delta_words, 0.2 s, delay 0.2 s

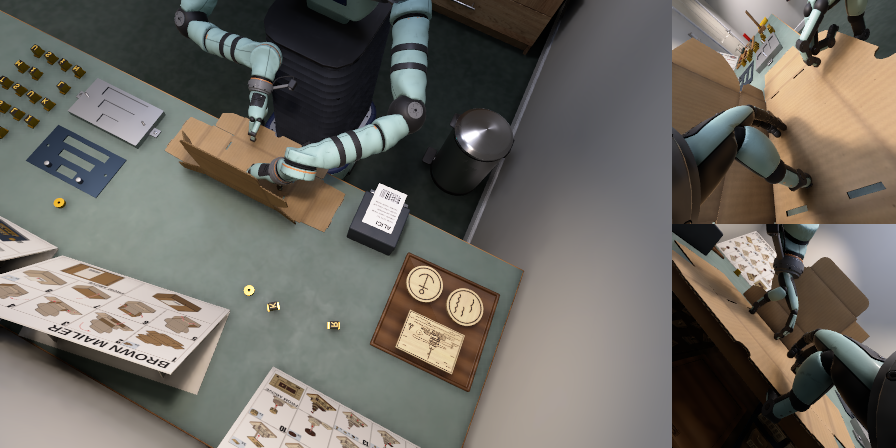R -133 1011 621, -10 88 -46, -18 -47 -86, 32, tips 13 8 91, 13 69 91, 5 36 62. L -106 1008 481, -2 100 -1, 97 1 -22, 66, tips 12 1 104, 18 -79 105, 3 -77 105. Base. Camera 1022, 8 93 35, 100 -8 0

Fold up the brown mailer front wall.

R left 8 up 34 near 15 tipaway 0 close 1t500501499i500501501m500500500 L right 1 down 17 tipaway 1 close 1t502495501i500500500m500492502 B500500500
